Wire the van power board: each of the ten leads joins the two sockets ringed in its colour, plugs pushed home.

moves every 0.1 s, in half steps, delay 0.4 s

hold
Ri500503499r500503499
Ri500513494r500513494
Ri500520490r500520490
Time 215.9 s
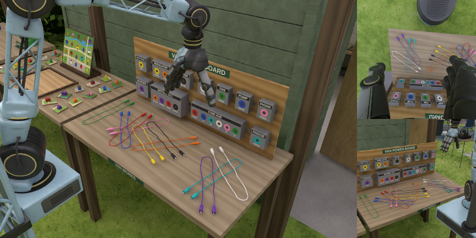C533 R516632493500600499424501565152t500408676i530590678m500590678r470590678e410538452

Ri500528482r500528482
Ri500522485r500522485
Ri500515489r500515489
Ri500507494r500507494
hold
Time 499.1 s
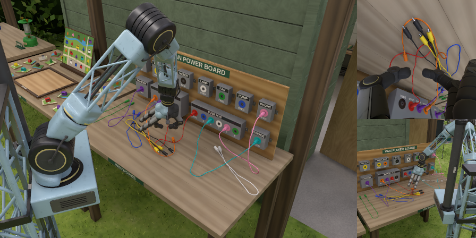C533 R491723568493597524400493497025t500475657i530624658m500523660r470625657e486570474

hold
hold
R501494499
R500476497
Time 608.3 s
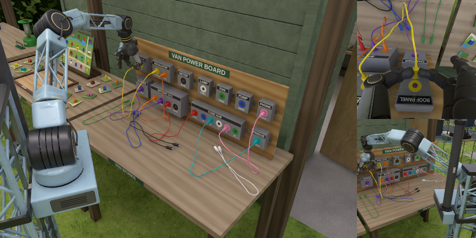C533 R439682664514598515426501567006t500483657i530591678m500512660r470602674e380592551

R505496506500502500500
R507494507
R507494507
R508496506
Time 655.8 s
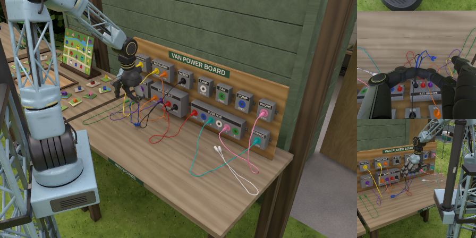C533 R453678564506599514430494571000t500489659i530594676m500507662r470595676e396538479

hold
hold
hold
hold
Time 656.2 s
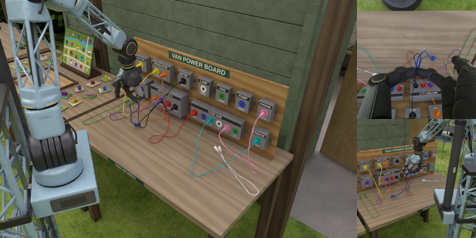C533 R453678564506599514430494571000t500489659i530594676m500507662r470595676e396538479

hold
hold
hold
hold
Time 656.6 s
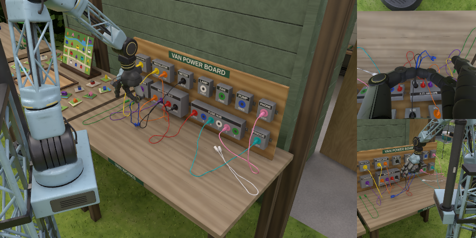C533 R453678564506599514430494571000t500489659i530594676m500507662r470595676e396538479

R502492517
R502484538
R504474564
R503466584501500501500t500521485i500498501m500467473r500498501
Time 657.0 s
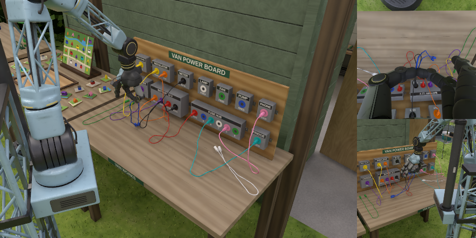C533 R453678564506599514430494571000t500489659i530594676m500507662r470595676e396538479

R504460594t500518488i500493503m500471478r500493503e499518552
R504458594501500501500t500515490i500492503m500476483r500492503e506518548
R505454580503500503500i500497501r500496501
R503450562t500517488i500502499m500473479r500502499
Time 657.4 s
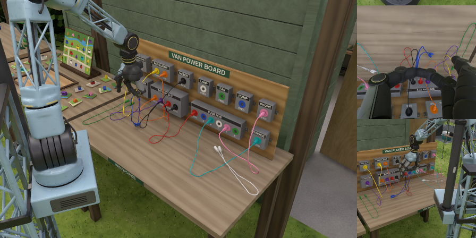C533 R453674573506599514430494571000t500489659i530594676m500507662r470595676e394539484

R502446544m500473480e491506517
R503442530t500513491i500502500m500478485r500502500e494502503
R500436521501500501500t500512492i500502499m500480486r500502500e506494486
R502430511i500502499r500502499
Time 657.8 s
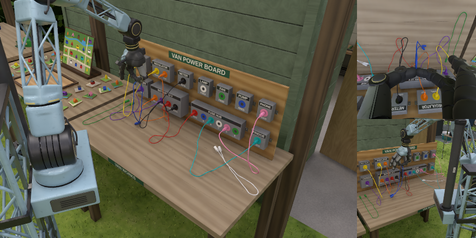C533 R454665592505599514430493571000t500489659i530588679m500507662r470588679e394543495

R503430503501500501500t500513491i500502499m500478484r500502499
R500434500t500516489i500503499m500475481r500502499e497492479
R500446500t500518487m500472478e496494484
R500462500t500520485m500469474e499496490
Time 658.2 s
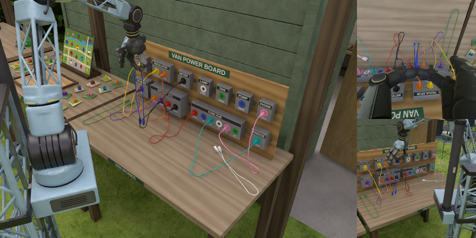C533 R454652598504599515430492571000t500489659i530591678m500507662r470592678e394544496

R500482500t500522483m500466471e499498496
Rt500524481m500464467e499500499
hold
hold
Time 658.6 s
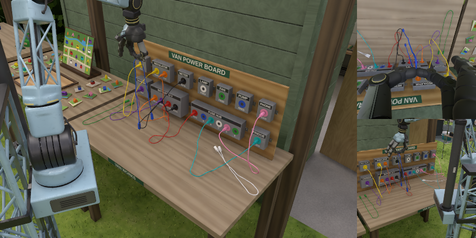C533 R454639598504599516430491571000t500489659i530594676m500507662r470594677e394542491

Rm500463467
hold
hold
hold
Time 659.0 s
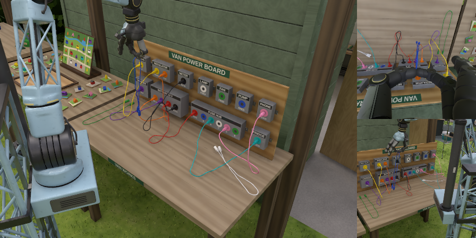C533 R454638598504599516430491571000t500490659i530595676m500507662r470594677e394542491

hold
hold
hold
hold
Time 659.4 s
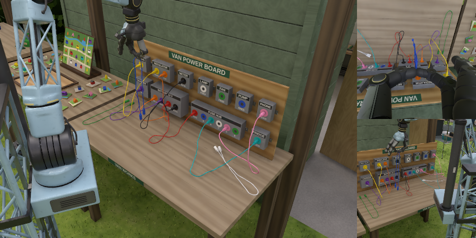C533 R455638598504599516430491571000t500490659i530595676m500507662r470594677e394542491

hold
hold
hold
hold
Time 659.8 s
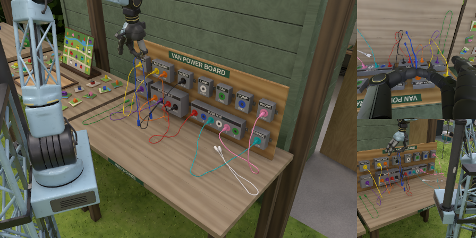C533 R455638598504599516430491571000t500490659i530595676m500507662r470594677e394542491

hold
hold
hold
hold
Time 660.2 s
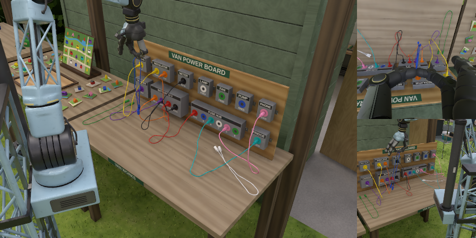C533 R454638598504599516430491571000t500490659i530595676m500507662r470594677e394542491

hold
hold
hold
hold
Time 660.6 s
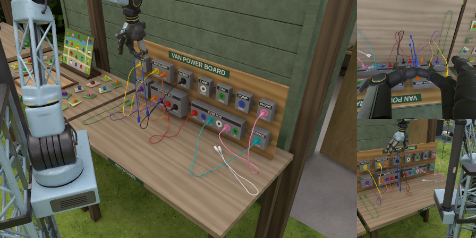C533 R454638598504599516430491571000t500490659i530595676m500507662r470594677e394542491

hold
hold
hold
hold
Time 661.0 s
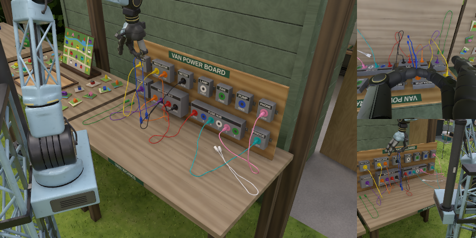C533 R454638598504599516430491571000t500490659i530595676m500507662r470594677e394542491

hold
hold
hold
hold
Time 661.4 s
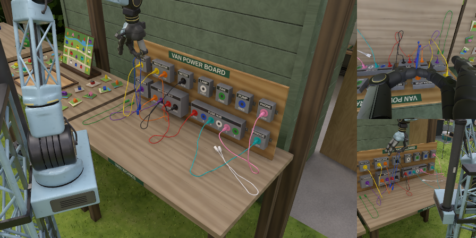C533 R454638598504599516430491571000t500490659i530595676m500507662r470594677e394542491

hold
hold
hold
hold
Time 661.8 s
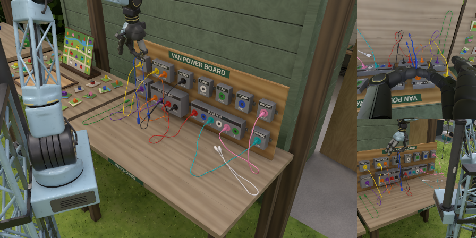C533 R454638598504599516430491571000t500490659i530595676m500507662r470594677e394542491

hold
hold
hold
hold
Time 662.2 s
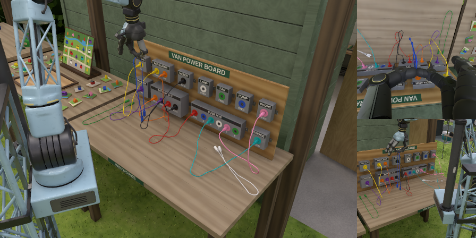C533 R454638598504599516430491571000t500490659i530595676m500507662r470594677e394542491

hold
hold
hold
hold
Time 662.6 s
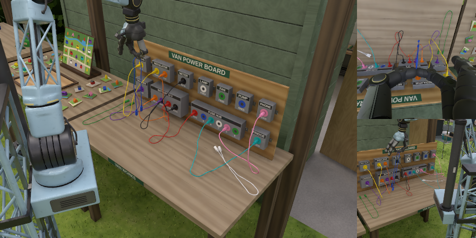C533 R454638598504599516430491571000t500490659i530595676m500507662r470594677e394542491

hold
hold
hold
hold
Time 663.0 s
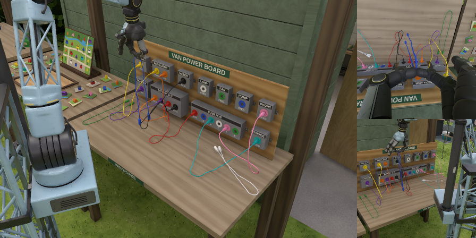C533 R455638598504599516430491571000t500490659i530595676m500507662r470594677e394542491

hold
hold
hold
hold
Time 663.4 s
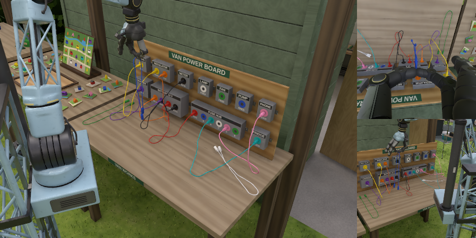C533 R454638598504599516430491571000t500490659i530595676m500507662r470594677e394542491

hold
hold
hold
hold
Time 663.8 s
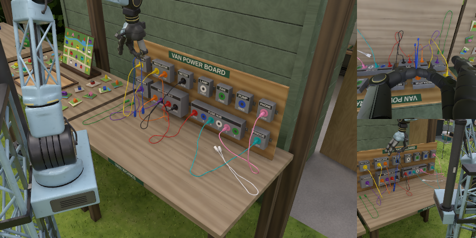C533 R454638598504599516430491571000t500490659i530595676m500507662r470594677e394542491

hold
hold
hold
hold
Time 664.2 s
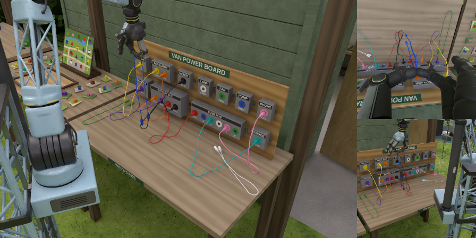C533 R455638598504599516430491571000t500490659i530595676m500507662r470594677e394542491

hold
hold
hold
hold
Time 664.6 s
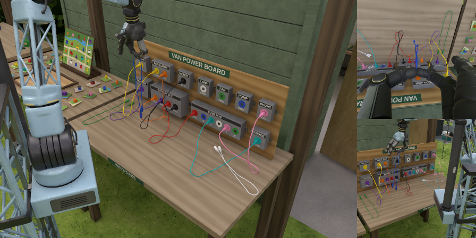C533 R454638598504599516430491571000t500490659i530595676m500507662r470594677e394542491

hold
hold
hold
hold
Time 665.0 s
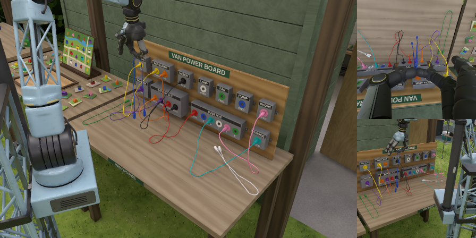C533 R454638598504599516430491571000t500490659i530595676m500507662r470594677e394542491

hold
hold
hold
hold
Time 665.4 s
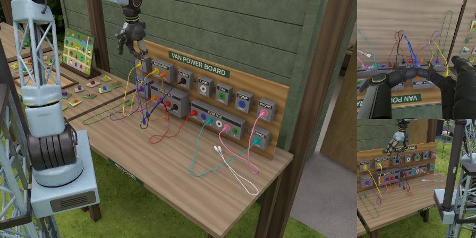C533 R454638598504599516430491571000t500490659i530595676m500507662r470594677e394542491

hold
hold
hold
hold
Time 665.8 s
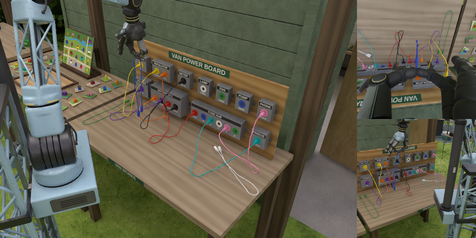C533 R454638598504599516430491571000t500490659i530595676m500507662r470594677e394542491

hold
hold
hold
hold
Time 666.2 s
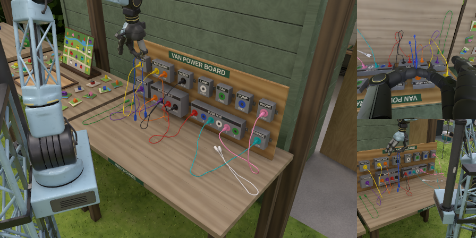C533 R454638598504599516430491571000t500490659i530595676m500507662r470594677e394542491

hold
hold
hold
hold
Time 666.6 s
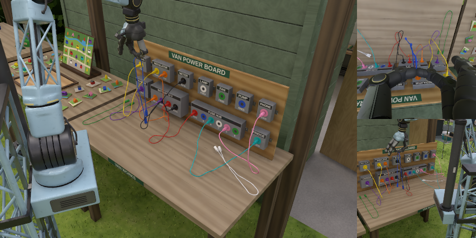C533 R454638598504599516430491571000t500490659i530595676m500507662r470594677e394542491

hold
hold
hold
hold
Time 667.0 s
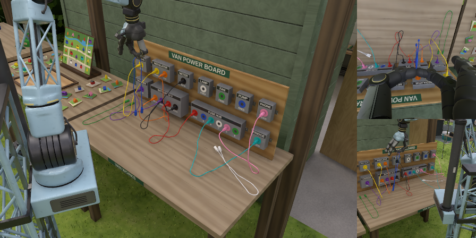C533 R454638598504599516430491571000t500490659i530595676m500507662r470594677e394542491

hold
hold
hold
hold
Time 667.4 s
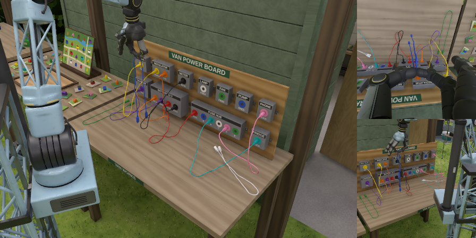C533 R454638598504599516430491571000t500490659i530595676m500507662r470594677e394542491

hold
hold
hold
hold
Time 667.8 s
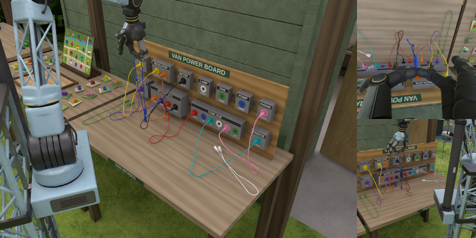C533 R454638598504599516430491571000t500490659i530595676m500507662r470594677e394542491

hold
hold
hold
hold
